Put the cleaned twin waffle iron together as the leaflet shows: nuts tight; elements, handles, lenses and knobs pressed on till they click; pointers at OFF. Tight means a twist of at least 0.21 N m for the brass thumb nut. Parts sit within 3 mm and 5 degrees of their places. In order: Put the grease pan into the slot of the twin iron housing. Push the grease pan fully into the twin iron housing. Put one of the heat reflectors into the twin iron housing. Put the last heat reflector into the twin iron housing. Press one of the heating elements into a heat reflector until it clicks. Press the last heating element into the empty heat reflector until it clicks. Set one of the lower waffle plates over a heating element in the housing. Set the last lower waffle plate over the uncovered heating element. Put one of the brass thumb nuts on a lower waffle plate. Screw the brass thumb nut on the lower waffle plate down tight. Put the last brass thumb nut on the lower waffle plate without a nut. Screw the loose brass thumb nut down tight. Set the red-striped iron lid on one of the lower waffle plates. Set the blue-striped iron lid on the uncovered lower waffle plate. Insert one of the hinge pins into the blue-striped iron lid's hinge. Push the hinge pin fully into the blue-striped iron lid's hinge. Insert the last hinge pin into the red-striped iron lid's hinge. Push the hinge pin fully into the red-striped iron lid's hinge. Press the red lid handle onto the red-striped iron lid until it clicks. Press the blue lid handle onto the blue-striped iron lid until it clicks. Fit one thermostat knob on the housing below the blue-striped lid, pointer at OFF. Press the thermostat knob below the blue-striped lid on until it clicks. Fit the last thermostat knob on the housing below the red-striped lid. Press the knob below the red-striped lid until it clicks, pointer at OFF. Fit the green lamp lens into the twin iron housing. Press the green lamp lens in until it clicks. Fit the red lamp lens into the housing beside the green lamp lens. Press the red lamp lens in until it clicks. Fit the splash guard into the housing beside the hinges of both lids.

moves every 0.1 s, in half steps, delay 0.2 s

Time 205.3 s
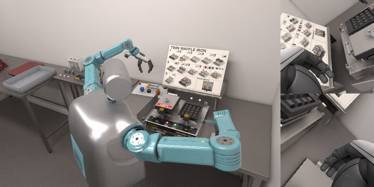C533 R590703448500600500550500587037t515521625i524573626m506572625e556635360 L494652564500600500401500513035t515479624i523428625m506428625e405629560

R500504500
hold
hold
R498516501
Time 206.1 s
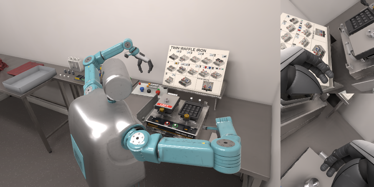C533 R591710447500600500550500587037t515521625i524573626m506572625e557638362 L494652564500600500401500513035t515479624i523428625m506428625e405629560

R500528500
R500516500
hold
hold
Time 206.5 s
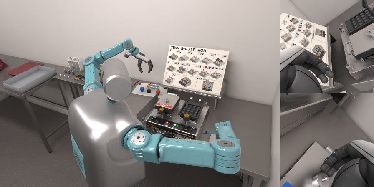C533 R591717447499600500550501587037t515521625i524573626m506572625e557640363 L494652564500600500401500513035t515479624i523428625m506428625e405629560

Rt500505500i500495500m500497500
Rt500510500i500490500m500491500
Rt500514500i500486500m500488500
Rt500506500i500492500m500489500
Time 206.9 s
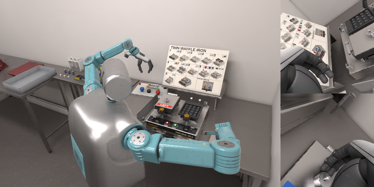C533 R591717447499600500550500587030t515525625i524569626m506569625e557640363 L494652564500600500401500513035t515479624i523428625m506428625e405629560

Rt500502499i499497499m500499499
R499504498500500500500t501514495i498493497m500494496
Rt503527490i497487495m499489494
Rt504535485i497482493m499484492
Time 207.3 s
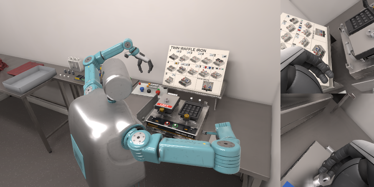C533 R591717447500600500550500587022t515528625i524564626m506565626e557640363 L494653564500600500401500513035t515479624i523428625m506428625e405629560

Rm499484493
hold
hold
Rt503532486m500484493
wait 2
R500484500e499484503
R500466500e497476499
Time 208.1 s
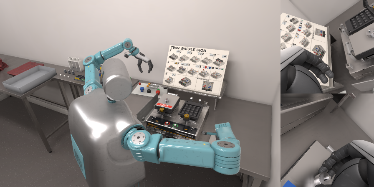C533 R591717447500600500550500587019t516530624i525563626m507564625e557640363 L494652564500600500401500513035t515479624i523428625m506428625e405629560

R500440504e495474493
R498426507
R495406515
R485402521
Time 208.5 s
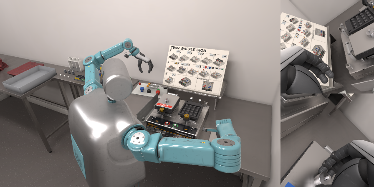C533 R591707447499600500550501587019t515530624i525563626m507565625e556635361 L494652564500600500401500513035t515479624i523428625m506428625e405629560

R477404535502500499500
R470414549
R462426560503500497500e500456539
R456438569e501456551
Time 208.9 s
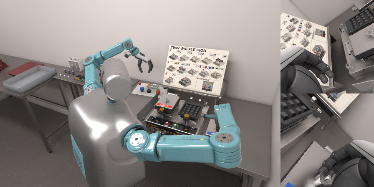C533 R586688454499600500550500587019t515530624i525563626m507565625e556628364 L494652564500600500401500513035t515479624i523428625m506428625e405629560

R452452575e502464559
R449462578504500499500e501470562
R448472581e499474567
R446480582504500499500e496476571
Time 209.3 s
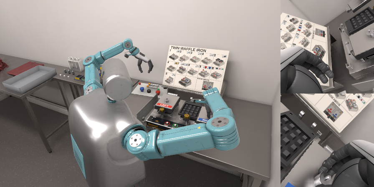C533 R576678470501600501550498587019t515530624i525563626m507565625e556620376 L494652564500600500401500513035t515479624i523428625m506428625e405629560

R448488581504500499500e495484573
R450494576e492488572
R460502561504500499500e491492559
R470504549e492494544
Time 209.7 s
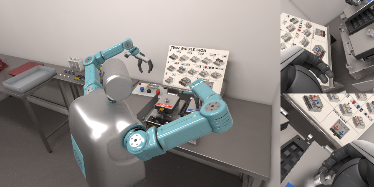C533 R565676488501600503550497587019t515530624i525563626m507565625e555616393 L494652564500600500401500513035t515479624i523428625m506428625e405629560

R480506532
R488506518
R494502507t505532487m499482492
hold
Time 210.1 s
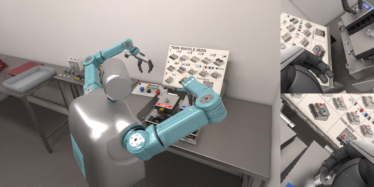C533 R561678495502600504550496587019t515530624i525563626m507565626e554616400 L494653564500600500401500513035t515479624i523428625m506428625e405629560

R499496498502500499500
hold
hold
R500494500500502500500
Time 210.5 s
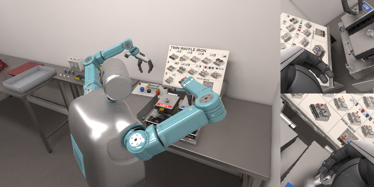C533 R560678496502600504550495587019t515530624i525563626m507565626e554616401 L494653564500600500401500513035t515479624i523428625m506428625e405629560

R500494500500504500500
R500494500498506501500
R500496500498506501500
R498494501500504500500
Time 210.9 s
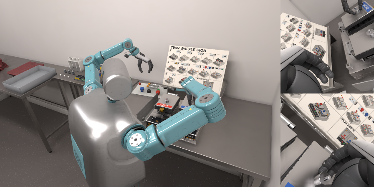C533 R561678495502600503552497585019t515530624i525563626m507565626e554616401 L494653564500600500401500513035t515479624i523428625m506428625e405629560

hold
hold
R499496498
hold
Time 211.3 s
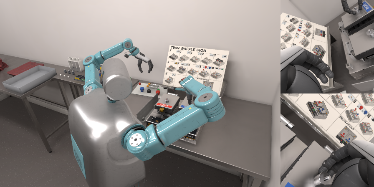C533 R560678495501600503554497584019t515530624i525563626m507565626e553616402 L494653564500600500401500513035t515479624i523428625m506428625e405629560

R499498498
R497500499499500498500
R498504501
R500506500
R500506500
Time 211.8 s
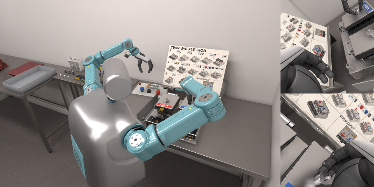C533 R560678495502600502554497584019t515530624i525563626m507565626e553616402 L494653564500600500401500513035t515479624i523428625m506428625e405629560

R499506498
R498506501t506532486i496482493m498482491
R500506500
R500506500
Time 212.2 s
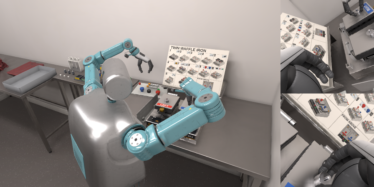C533 R560681495502600502554497584019t515530624i525563626m506565626e554617402 L494653564500600500401500513035t515479624i523428625m506428625e405629560

R499506498
R499506498500502500500
R502504499
R500506500
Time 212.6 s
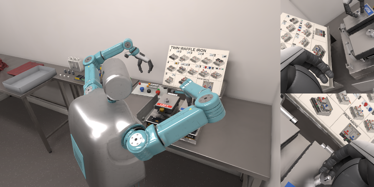C533 R560683495502600502554497584019t515530624i524564626m505564625e554618403 L494653564500600500401500513035t515479624i523428625m506428625e405629560

R500506500
hold
hold
hold
Rt503517495i499490497m501491497 L500514517500490500500t500495500i501505500m500504500
